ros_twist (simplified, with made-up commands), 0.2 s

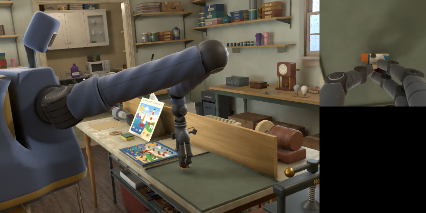R 644 -227 62, 0 -1 -100, -35 -94 1, 0, tips 0 -10 175, 15 17 178, -15 6 177. Base. Camera -372 -1386 656, 60 78 -20, 78 -62 -8

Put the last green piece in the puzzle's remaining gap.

twist: {linear: {x: 0.002, y: 0.032, z: 0.085}, angular: {x: 0.00, y: 0.00, z: 0.00}}
gripper: {position: 0.000}
thumb: {thumb_x: 0.000, thumb_y: 0.000, thumb_z: 0.000}
index: {index_x: 0.000, index_y: 0.000, index_z: 0.000}
middle: {middle_x: 0.000, middle_y: 0.000, middle_z: 0.000}
cmd_vel: {linear: {x: 0.000, y: 0.000}, angular: {z: 0.00}}
